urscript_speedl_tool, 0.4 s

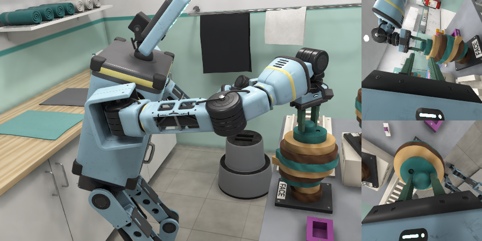R 351 501 973, 0 100 0, -89 0 -46, 42. L 275 490 1164, 25 0 -97, 0 100 0, 37. Base. Camera 765, -4 42 91, 99 10 0

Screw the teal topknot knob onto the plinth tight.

speedl(in_tool([0.000, 0.000, 0.000, 0.00, 0.00, 2.06]), a=5) # right
rq_move(180) # right
speedl(in_tool([0.000, 0.000, 0.000, 0.00, 0.00, 0.00]), a=5) # left
rq_move(170) # left
set_base([0.000, 0.000, 0.000])
